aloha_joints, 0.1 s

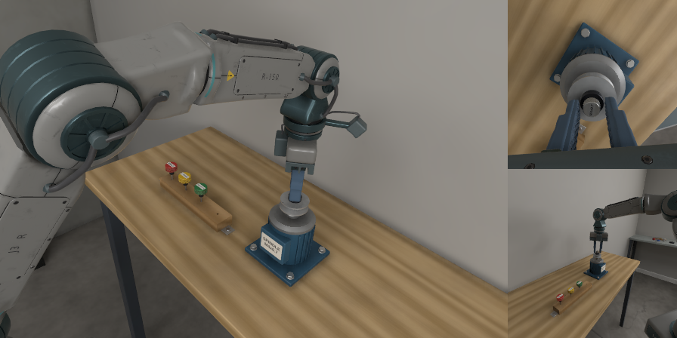R joints 90 29 36 80 -17 76 -127, 287 -498 1030, 1 -2 -100, -96 28 -2, 26. Torso joints 430. Base. Camera -243 -315 1437, 82 -16 -55, -15 -99 5
[1.570, 0.501, 0.636, 1.397, -0.297, 1.320, -2.216, 0.24, 0.430, 0.000, 0.000, 0.000]

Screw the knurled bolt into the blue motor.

[1.655, 0.530, 0.772, 1.403, -0.368, 1.329, -2.690, 0.24, 0.429, 0.000, 0.000, 0.000]
